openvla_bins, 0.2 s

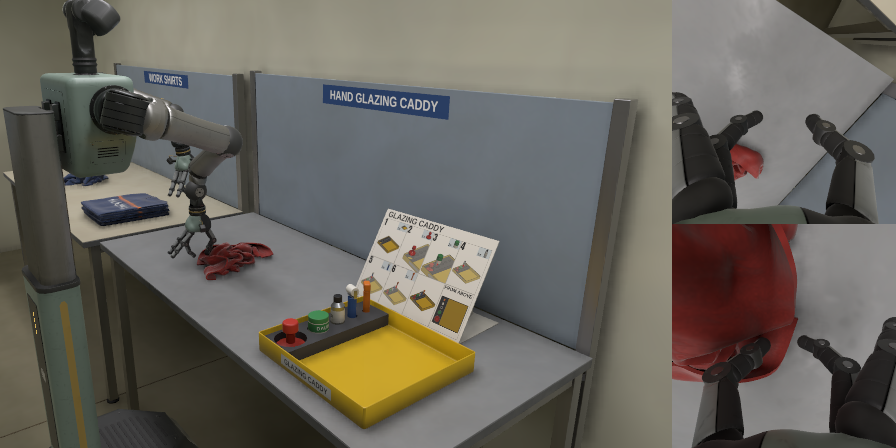R -498 104 2086, -1 96 30, -88 14 -45, 31, tips 0 -25 145, 23 103 129, 0 24 146, -23 103 129. L -598 -150 2360, 12 91 40, 51 -40 76, 50, tips 0 35 145, 23 -101 131, 0 -33 147, -23 -101 131. Base. Camera 772, 1 -95 -30

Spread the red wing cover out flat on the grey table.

128 139 131 129 126 127 62 128 128 128 128 128 128 128 128 128 128 128 128 128 128 128 128 128 128 101 128 128 128 128 128 128 128 128 128 128 128 128 128 128 128
